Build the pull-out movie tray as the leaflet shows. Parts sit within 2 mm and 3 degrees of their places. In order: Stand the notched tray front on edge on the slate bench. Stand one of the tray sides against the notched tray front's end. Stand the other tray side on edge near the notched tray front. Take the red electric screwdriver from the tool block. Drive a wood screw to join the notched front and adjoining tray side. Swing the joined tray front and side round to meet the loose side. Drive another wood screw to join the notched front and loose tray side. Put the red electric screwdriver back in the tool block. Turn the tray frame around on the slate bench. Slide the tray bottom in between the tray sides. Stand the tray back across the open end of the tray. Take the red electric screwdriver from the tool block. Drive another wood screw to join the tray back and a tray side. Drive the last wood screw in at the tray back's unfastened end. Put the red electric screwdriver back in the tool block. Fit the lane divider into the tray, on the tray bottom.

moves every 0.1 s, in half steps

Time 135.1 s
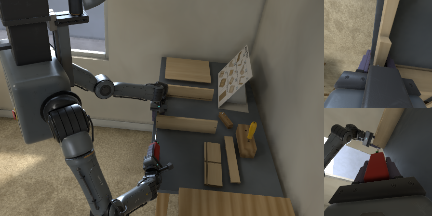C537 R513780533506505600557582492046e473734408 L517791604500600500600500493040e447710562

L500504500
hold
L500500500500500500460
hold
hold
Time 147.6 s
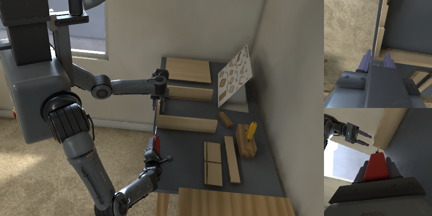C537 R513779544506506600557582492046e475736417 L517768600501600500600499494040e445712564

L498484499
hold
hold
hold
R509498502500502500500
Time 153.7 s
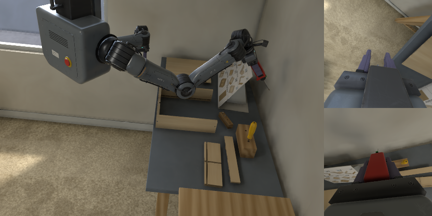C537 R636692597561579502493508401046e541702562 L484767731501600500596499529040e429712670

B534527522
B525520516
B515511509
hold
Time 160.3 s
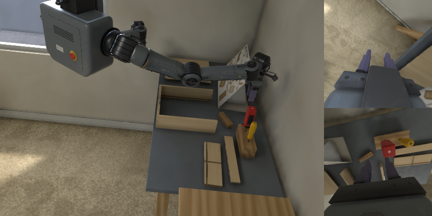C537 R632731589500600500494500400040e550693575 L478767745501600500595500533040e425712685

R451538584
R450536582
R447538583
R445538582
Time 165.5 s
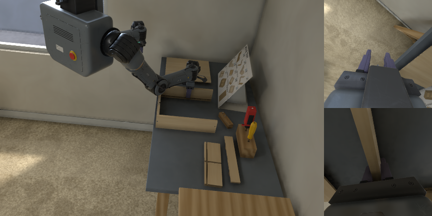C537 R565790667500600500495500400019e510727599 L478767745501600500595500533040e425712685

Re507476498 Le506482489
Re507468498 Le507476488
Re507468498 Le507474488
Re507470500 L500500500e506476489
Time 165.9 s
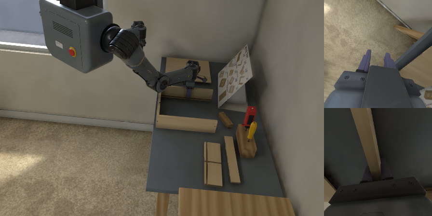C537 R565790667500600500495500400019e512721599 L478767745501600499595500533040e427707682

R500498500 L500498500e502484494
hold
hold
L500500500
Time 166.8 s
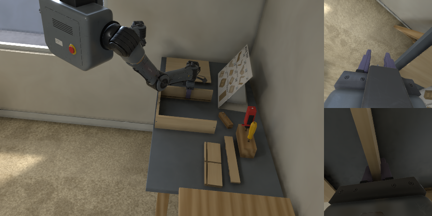C537 R565790666500600500493500400019e511719598 L478767745501600500595500533040e427705682

R495500486500510500500
R494498485500510500500
R495498484500510500500
R497500480500512500500
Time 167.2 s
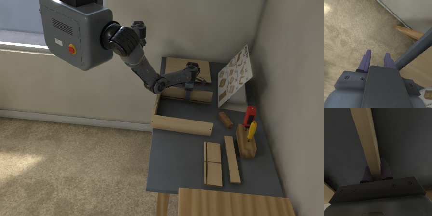C537 R564790662500600500486500401019e509722595 L478767745501600500595500533040e427705682

R499500479500514500500
R498500476500518500500
R498498473500520500500
R500498470500524500500
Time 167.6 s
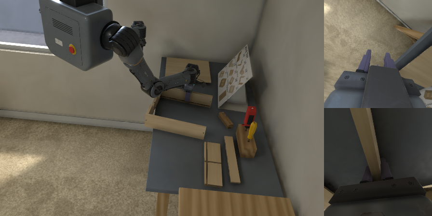C537 R563790657500600500475500403019e505725592 L478767745501600500595500533040e427705682

R503500470500524500500
R508498466500528500500
R509498462500532500500
R513500457500536500500
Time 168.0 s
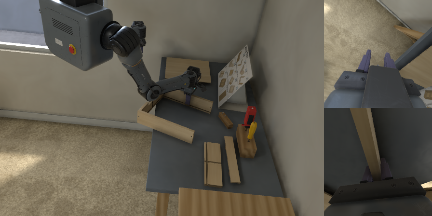C537 R565790648500600500452500412019e502728587 L478767745501600500595500533040e427705682

R515500454500538500500
R518498451500544500500
R520500447500548500500
R519500442500552500500
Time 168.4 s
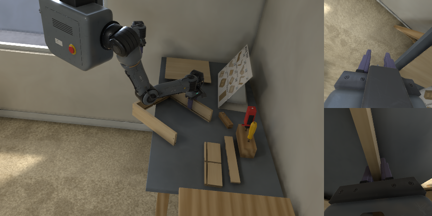C537 R569790637500600500425500434019e499730583 L478767745501600500595500533040e427705682

R520498437500554500500
R518498433499558502500
R514500432499562502500
R506498432499564502500
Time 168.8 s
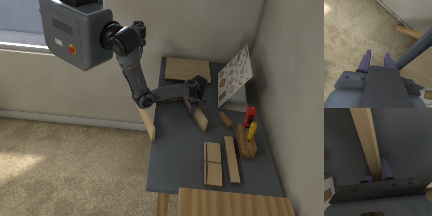C537 R572790622500600500403500475019e495733577 L478767745501600500595500533040e427705682

R498498430499566502500
R489498432499566502500
R482498438499568502500
R473498447499566502500
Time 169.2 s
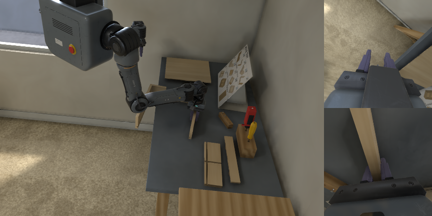C537 R570790609500600501402500521019e487735571 L478767745501600500595500533040e427705682

R466498452499564502500
R459498461499562502500
R455498471499564502500
R452498484499562502500
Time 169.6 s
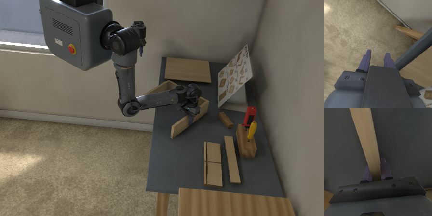C537 R559790600499600500429500570019e478737565 L478767745501600500595500533040e427705682

R450498490500556500500
R451498498500550500500
R452498507500548500500
R456498512500544500500
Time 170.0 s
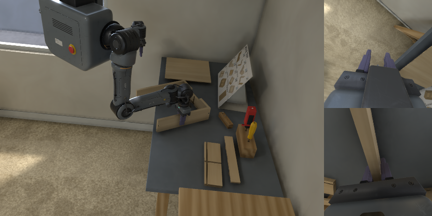C537 R548790600499600500462500592019e470737559 L478767745501600500595500533040e427705682

R459498514500540500500
R464498515500536500500
R468498519500532500500
R471498521500528500500
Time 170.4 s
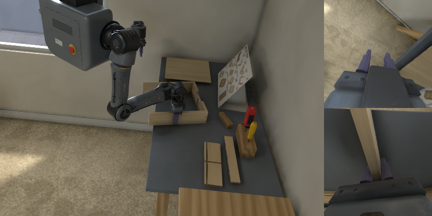C537 R540790604499600500487500599019e467736554 L478767745501600500595500533040e427705682

R474498521500526500500e506498485
R475498519500526500500e510498487
R478498519500524500500
R488498513500514500500
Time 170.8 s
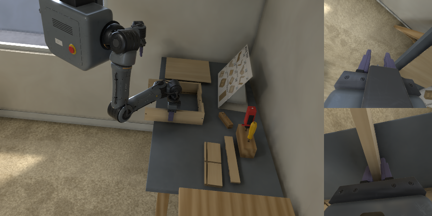C537 R535790608499600500505500600019e468736551 L478767745501600500595500533040e427705682

hold
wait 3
R503496500
R504496501
hold
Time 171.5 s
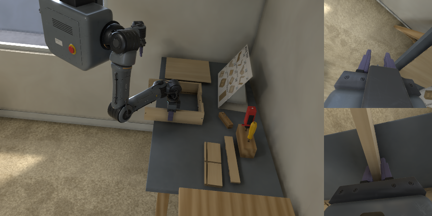C537 R535790608499600500505500600019e469736551 L478767745501600500595500533040e427705682

hold
hold
R502496501500502500521
hold
hold
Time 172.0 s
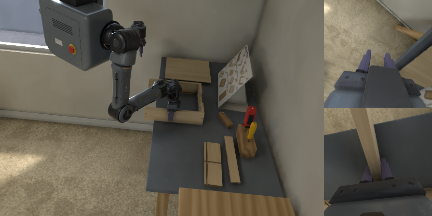C537 R535790608499600500505500600028e469736551 L478767745501600500595500533040e427705682

hold
hold
hold
R498494499 L499506494
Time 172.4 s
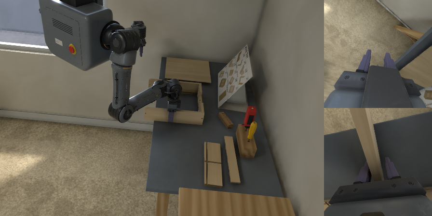C537 R535789608499600500506500600040e469736551 L478767745501600500595500533040e427705682

R500478500 L500516487
R501456498 L499526479
R501436498 L500528477
R498424499 L499520484
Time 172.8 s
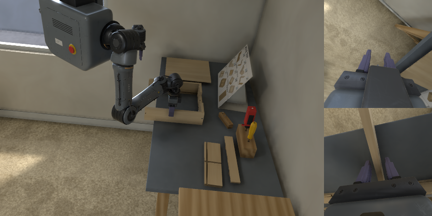C537 R535778608500600500506500600040e474735547 L478772740501600499595500533040e427708678

R498422499 L499508494
R486438495
R467466487 L500500500
R462490484
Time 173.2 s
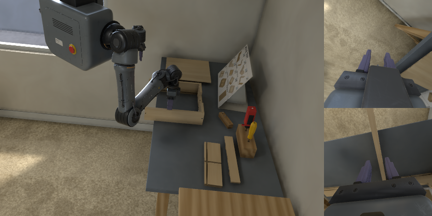C537 R531767606500600500506500600040e478733541 L478773740501600500595499533040e426708678

R480500490
hold
hold
hold
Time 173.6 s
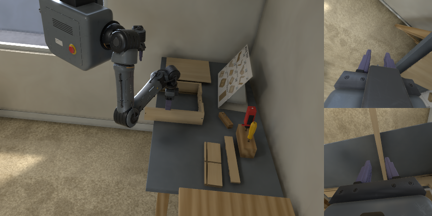C537 R530767605499600500506500600040e477733539 L478773740501600500595499533040e426708678

hold
hold
R497502500 L500500497
hold
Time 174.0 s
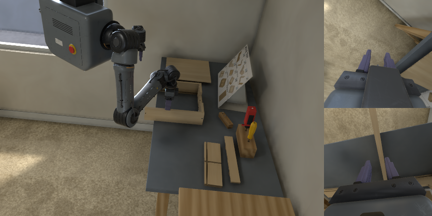C537 R529767605499600500506500600040e476733539 L478773740501600500595499533040e426708677

hold
hold
hold
B499501498
B499506493
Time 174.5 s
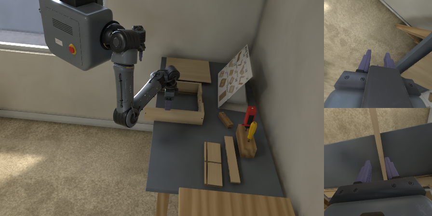C537 R529767605499600500506500600040e476733538 L478773740501600500595499532040e426709677

B499512485
L498500503 B498519477
B497526469
B497532462
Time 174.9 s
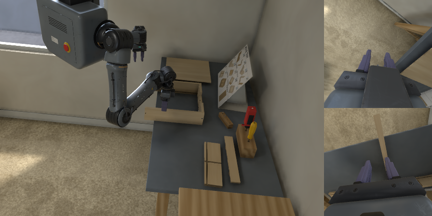C537 R523767602499600500513500599040e466733539 L481773739501600500597500526040e425708681

B497537455
B497542449
B496547442
B496552437
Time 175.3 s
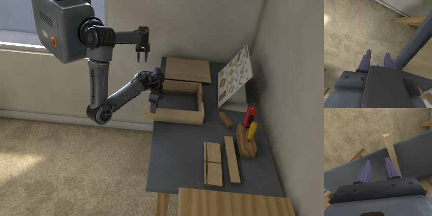C537 R508767596499600500528500596040e441733543 L488773739500600500599500511040e424708689

B496556432
B497559428
B497562425
B496564422
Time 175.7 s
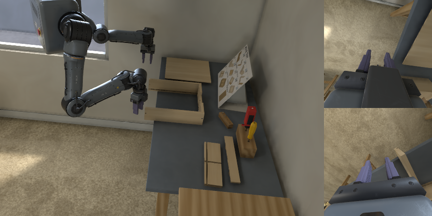C537 R486767592499600500548500588040e409733555 L497773735500600499599500489040e424708701

B496565421
B497567420
B497567419
B496567419
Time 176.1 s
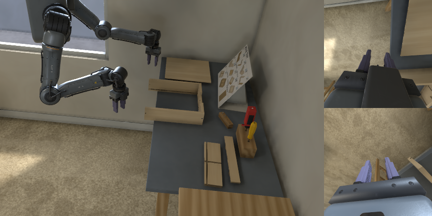C537 R460767594500600501568500573040e376733576 L506773730500600500594500465040e427708715

B496566420
B497564422
B497562425
B496559428
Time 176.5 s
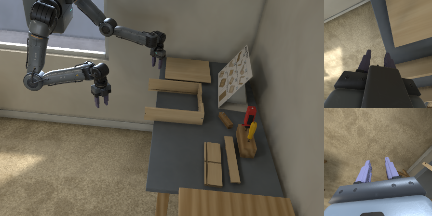C537 R436767601500600501584500554040e351733604 L514773722500600499582500443040e433708727

B496555432
B497552437
B497547443
B497543448
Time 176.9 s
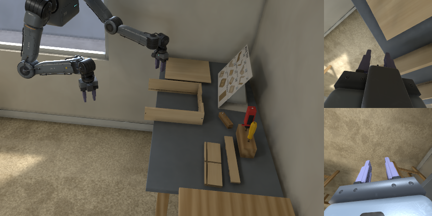C537 R418767611500600501593500537040e335733631 L519773715500600500569500428040e440708735

B497537454
B497531461
B497525469
B498519477
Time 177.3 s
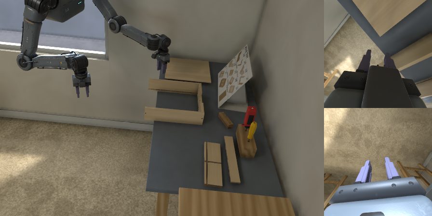C537 R408767619500600501597500525040e329733649 L521773709500600499560500420040e445708739

B498513485
B499507492
hold
hold
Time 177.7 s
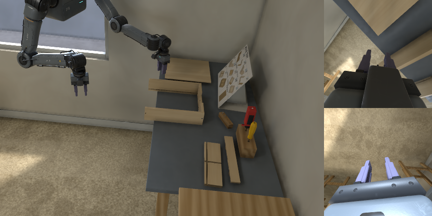C537 R406767622500600501598500522040e327733654 L521773708500600499558500418040e447708740

hold
hold
L500496500500498497476
L496480495500492487500e485522514
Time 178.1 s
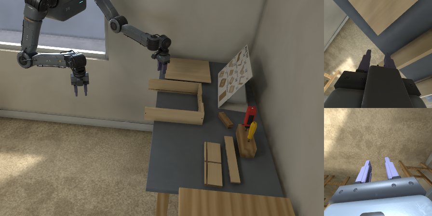C537 R406767621500600501597500522040e327733653 L521772708501600499558499419040e446709740

L491460488498486476500e473540529
L485440481495478461500e467554553
L481426478490472450500e471554571
L479428481487470448500e478544576
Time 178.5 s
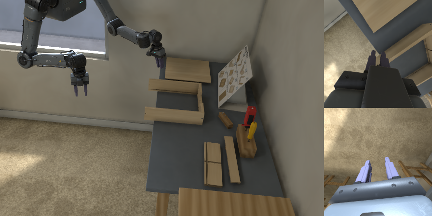C537 R406767621500600501597500522040e327733653 L519762705524597498566482427016e440719751

L481436488484472448500e484532568
L484448495482476451500
L486458502481476453500
L490468510481478455500
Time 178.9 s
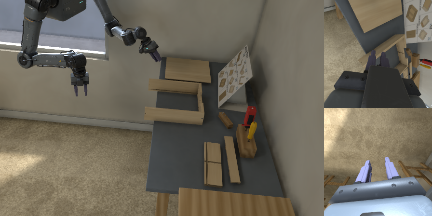C537 R406767621500600501597500522040e327733653 L515748703562578495565445447016e433727761

L495478519480482457500
L499488527480484457500e444530563
L500498533479486459500e454522571
L504512538479488461500e459516574
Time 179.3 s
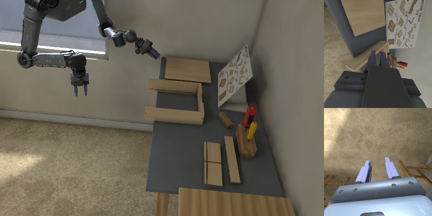C537 R406767621500600501597500522040e327733653 L514745708584554495549420465016e420733773

L506524545479490464500e464510573
L510536553480492467500e469504574
L511546558481494468500e475498569
L514558568483496469500e482496564
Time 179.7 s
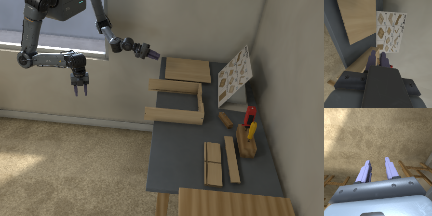C537 R406767621500600501597500522040e327733654 L516753720595530494529406481016e413734789

L516570575483496472500e487496550
L521582581484498475500
L523592585484498478500
L525598589486498479500
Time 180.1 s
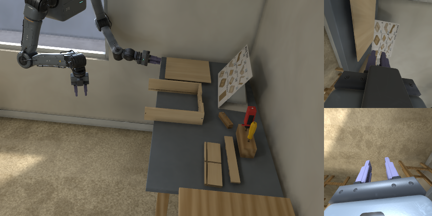C537 R406767621500600501597500522040e327733653 L519768735599512494512401492016e411734796

L525600587488500483500
L519578567491500488500
L512552544
L505526519498500499500
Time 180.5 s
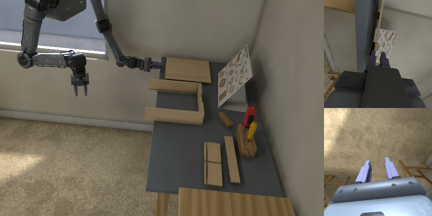C537 R406767621500600501597500522040e327733653 L524788752600500494500400500016e413734790

hold
hold
L500500500
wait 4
L503500500
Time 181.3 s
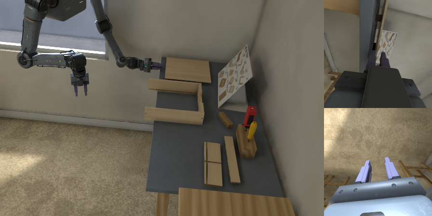C537 R406767621500600501597500522040e327733653 L524789753600500493500400500016e413734789

hold
hold
hold
L516502499500498500500
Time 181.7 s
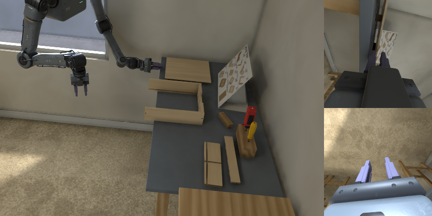C537 R406767621500600501597500522040e327733653 L525789753600500494500400500016e414734789

L534502495
L545500494
L545500497
L536500499e535490477
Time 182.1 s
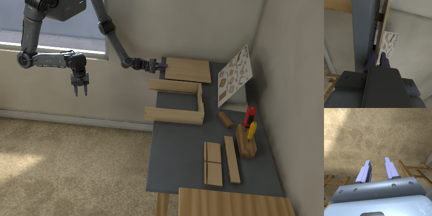C537 R406767621500600501597500522040e327733653 L534789752600500494500400500016e420733782

L523500500
L510500500
hold
L500500500
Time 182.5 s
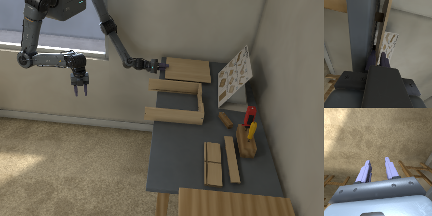C537 R406767621500600501597500522040e327733654 L536789752600500494500400500016e423732780

L500500500500500500484
hold
L500500500
hold
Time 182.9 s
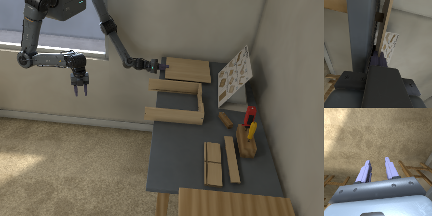C537 R406767621500600501597500522040e327733654 L536789752600500494500400500004e423732780

hold
hold
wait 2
R520512493 L500490500
R541522483 L498480499
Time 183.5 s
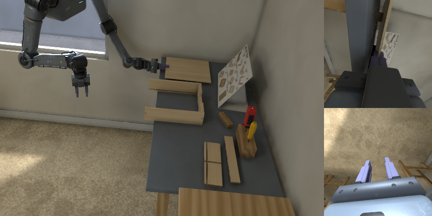C537 R409769620500600501598500522040e329733653 L536788752600502495502400500004e423732782

R549526482 L495466494500500497500
R545524481 L485454484
R527514488 L469442459
R508504496 L454434438
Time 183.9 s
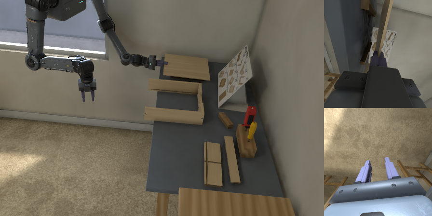C537 R417773617500600501597500522040e338735653 L531778745600502495502400500004e418733790

L452432428e478504509
L455438433e484504501
L469452451
L480470470
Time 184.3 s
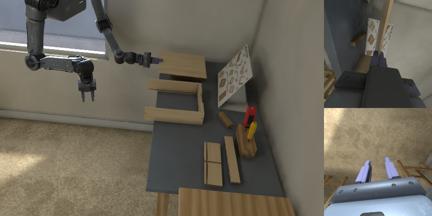C537 R416773617500600501597500522040e338735653 L522767733600502495502400500004e413734791

L491484486
hold
hold
hold
L502498501499500494500
